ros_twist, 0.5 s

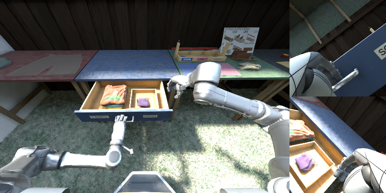R 549 -165 913, 8 3 -100, 94 34 8, 43, tips 14 21 134, 25 80 135, 7 80 135, -12 81 132. L 476 136 708, 77 0 -64, -64 1 -77, 37, tips 14 -24 135, 25 -77 136, 6 -77 135, -12 -78 132. Base. Head 0 45. Camera 135 0 1301, 70 0 -71, 0 -100 0

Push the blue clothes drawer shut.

right_twist: {linear: {x: 0.000, y: 0.000, z: 0.000}, angular: {x: 0.00, y: 0.00, z: 0.00}}
right_gripper: {position: 0.043}
right_thumb: {thumb_x: 0.000, thumb_y: 0.000, thumb_z: 0.000}
right_index: {index_x: 0.000, index_y: 0.000, index_z: 0.000}
right_middle: {middle_x: 0.000, middle_y: 0.000, middle_z: 0.000}
right_ring: {ring_x: 0.000, ring_y: 0.000, ring_z: 0.000}
left_twist: {linear: {x: 0.000, y: 0.000, z: 0.000}, angular: {x: 0.00, y: 0.00, z: 0.00}}
left_gripper: {position: 0.025}
left_thumb: {thumb_x: 0.002, thumb_y: -0.014, thumb_z: 0.000}
left_index: {index_x: 0.000, index_y: 0.014, index_z: 0.000}
left_middle: {middle_x: 0.000, middle_y: 0.010, middle_z: 0.000}
left_ring: {ring_x: 0.000, ring_y: 0.013, ring_z: 0.000}
cmd_vel: {linear: {x: 0.000, y: 0.000}, angular: {z: 0.000}}
head: {pan: 0.00, tilt: 0.00}
